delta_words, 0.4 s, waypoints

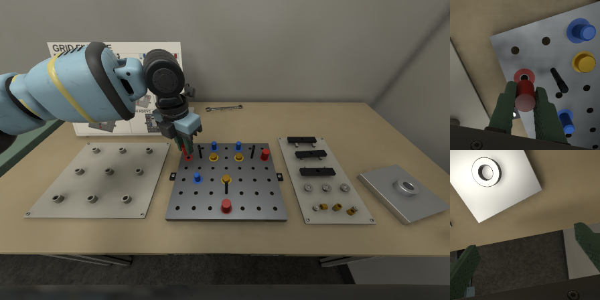R 522 248 108, -1 100 -1, 100 1 0, 110. L -116 324 299, 1 100 0, 86 -1 -50, 21. Base. Head 0 48. Camera 384, 0 74 67, 100 0 0

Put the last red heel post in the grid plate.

R right 0 L down 5 away 1 tipaway 0 close 10 B500500500 E499500
